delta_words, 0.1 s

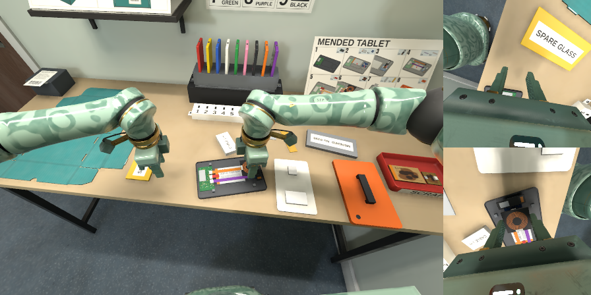R 82 477 310, 0 100 0, 9 0 -100, 53. L -177 464 299, 1 100 1, -14 -1 99, 40. Base. Head -4 52. Camera 535, 0 78 62, 100 0 0

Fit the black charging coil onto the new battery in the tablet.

R left 44 down 1 near 2 ccw 2 close 10 L right 0 E500500
